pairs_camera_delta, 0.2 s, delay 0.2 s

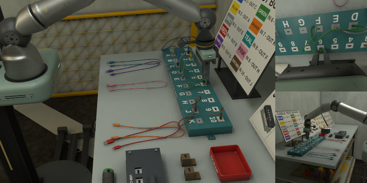R 260 -60 1128, 12 85 51, -7 -50 86, 14. Camera 656, -5 -83 -55

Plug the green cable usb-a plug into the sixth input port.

position x=+2 y=+8 z=+3 rotation rx=+3.1 ry=-0.4 rz=+0.2 grip=-10
